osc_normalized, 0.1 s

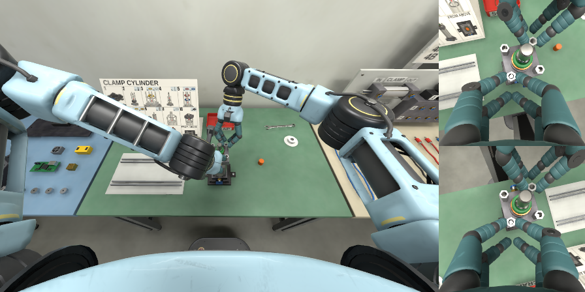R 456 -26 190, -44 11 -89, 22 98 1, 9, tips 19 -14 130, 19 12 130, -19 10 129, -19 -8 129. L 370 26 189, 44 -10 -89, -23 -97 0, 9, tips 19 12 129, 19 -14 130, -19 -7 129, -19 7 128. Base. Head 0 54. Camera 127 0 621, 58 0 -81, 0 -100 0

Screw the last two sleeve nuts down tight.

[0.000, 0.000, 0.000, 0.000, 0.000, 0.000, 1.00, 0.000, 0.008, -0.004, 0.000, -0.013, -0.010, 0.000, -0.021, -0.013, 0.000, 0.018, -0.010, 0.000, 0.000, 0.000, 0.000, 0.000, 0.000, 1.00, 0.000, 0.000, 0.000, 0.000, 0.013, -0.004, 0.000, 0.000, 0.000, 0.000, -0.007, -0.006, 0.000, 0.000, 0.000, 0.000, 0.000]
